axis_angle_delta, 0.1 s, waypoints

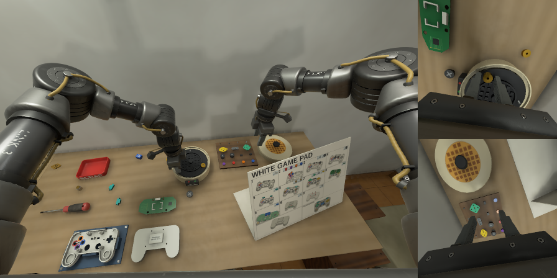R 624 -249 156, 0 0 -100, -100 -5 0, 50. L 530 117 77, 0 0 -100, 100 10 0, 28. Base. Camera 155 -28 700, 65 1 -76, -1 -100 -2

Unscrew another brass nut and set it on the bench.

right position: 0.0 0.0 -0.1; rotation: 0.29 -0.41 -0.87 0.4
left position: 0.0 0.1 0.0; rotation: 0.00 0.00 -1.00 31.9
base: 0.0 0.0 0.0
